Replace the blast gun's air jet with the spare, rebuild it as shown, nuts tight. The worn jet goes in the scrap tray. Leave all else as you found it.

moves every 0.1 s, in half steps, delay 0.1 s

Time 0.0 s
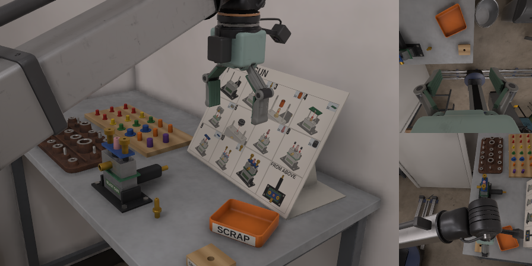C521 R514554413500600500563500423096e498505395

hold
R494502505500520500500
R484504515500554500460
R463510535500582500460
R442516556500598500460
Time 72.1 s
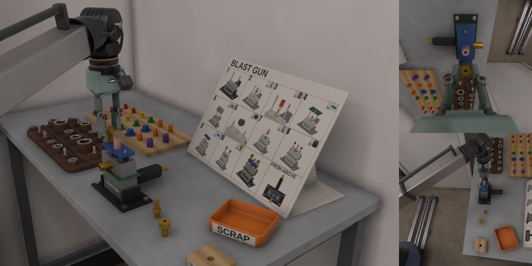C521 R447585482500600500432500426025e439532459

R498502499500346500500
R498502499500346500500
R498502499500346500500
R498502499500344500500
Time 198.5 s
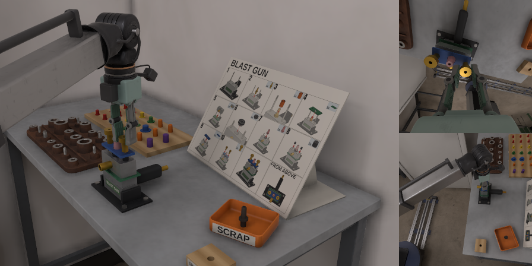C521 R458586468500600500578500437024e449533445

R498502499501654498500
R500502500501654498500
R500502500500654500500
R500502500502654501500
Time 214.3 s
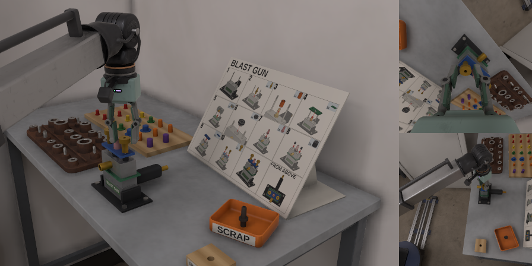C521 R458586468500600500401500511035e449533445

R500500500500426500500
R500500500500382500500
R500500500500356500500
R500500500500348500500
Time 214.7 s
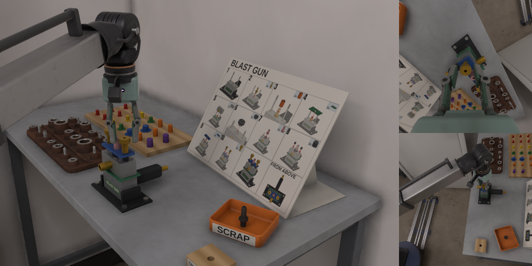C521 R458586468500600500402500480035e449533445

R500500500500346500500
R500500500500346500500
R500500500500346500500
R500500500500346500500
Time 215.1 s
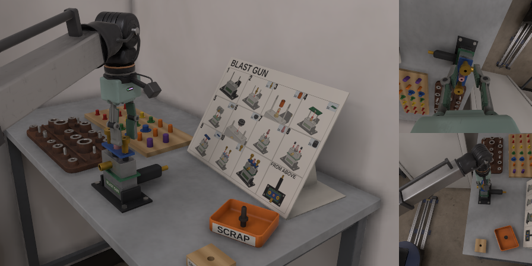C521 R458586468500600500453500412035e449533445

R500500500500346500500
R500500500500346500500
R500500500500346500500
R500500500500346500500
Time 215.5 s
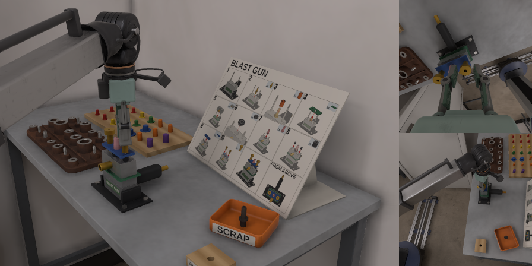C521 R458586468500600500539500408035e449533445

R500500500500346500500
R500500500500346500500
R500500500498346499500
R500500500498346499500
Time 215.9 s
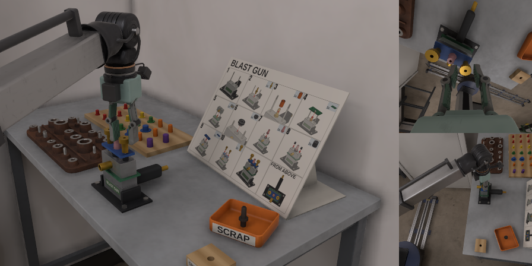C521 R458586468500600500596500472035e449533445

R500500500500344500500
R500500500500344500500
R500500500500346500500
R500500500500346500500
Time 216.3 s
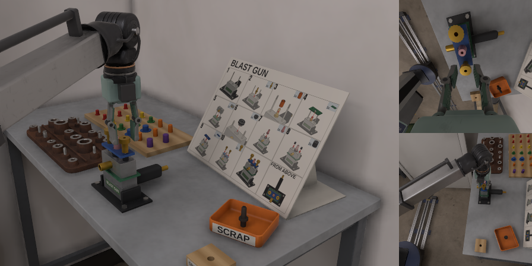C521 R458586468500600500582500558035e449533445

R499500502500346500500
R500500500500346500500
R500500500500346500500
R500500500500372500500
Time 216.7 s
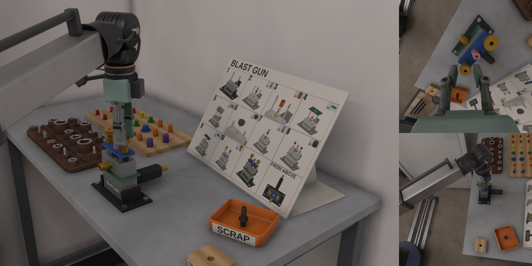C521 R458586468500600500507500600035e449533445

R500500500500420500500
hold
R500500500500490500500
hold
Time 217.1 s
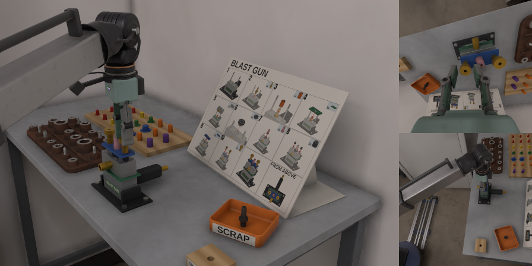C521 R458586468500600500452500588035e449533445

hold
R500500500500500500465
hold
hold
hold
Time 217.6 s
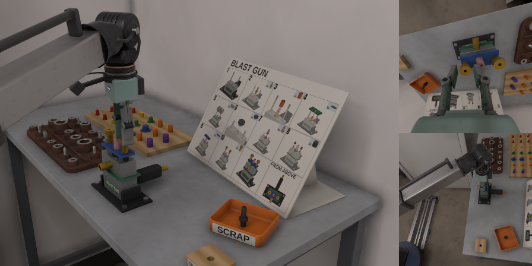C521 R458586468500600500451500587034e449533445

hold
hold
R500500500500508500500
R500500500500550500500
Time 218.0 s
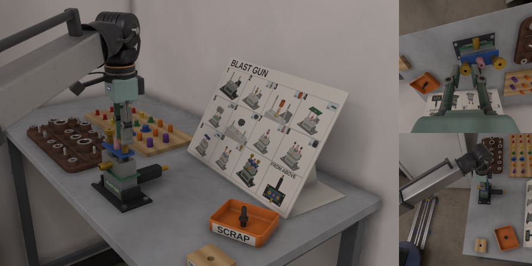C521 R458586468500600500451500587025e449533445

R500500500500598500500
R500500500500634500500
R500500500500648500500
R500500500500654500500
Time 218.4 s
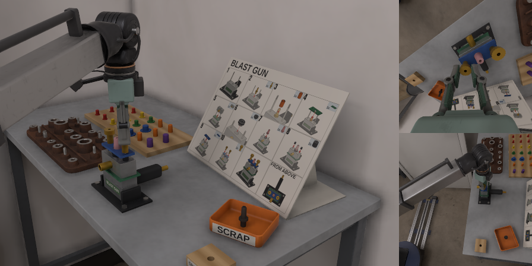C521 R458586468500600500492500600025e449533445

R500500500500654500500
R500500500500654500500
R500500500500654500500
R500500500500654500500
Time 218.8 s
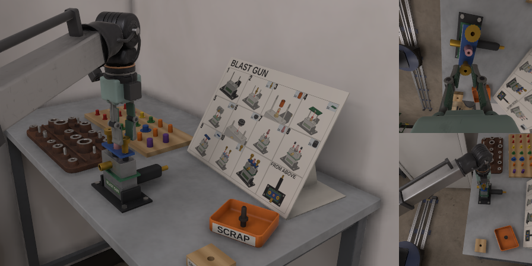C521 R458586468500600500572500569025e449533445

R500500500500656500500
R500500500500654500500
R500500500500654500500
R500500500500654500500
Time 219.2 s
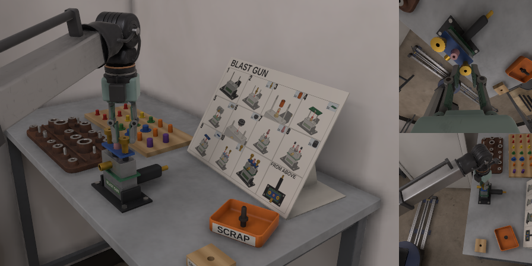C521 R458586468500600500599500487025e449533445

R500500500500654500500
R500500500500654500500
R500500500500654500500
R500500500500656500500
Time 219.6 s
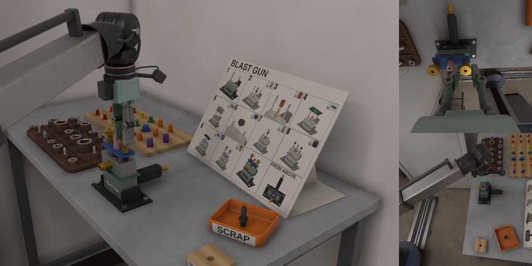C521 R458586468500600500553500415025e449533445

R500500500500656500500
R500500500500654500500
R500500500500654500500
R500500500500654500500
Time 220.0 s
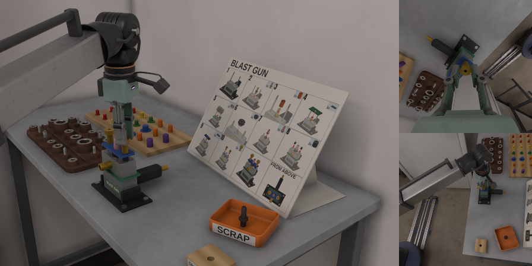C521 R458586468500600500467500406025e449533445

R500500500500654500500
R500500500500654500500
R500500500500646500510
R500500500500606500500
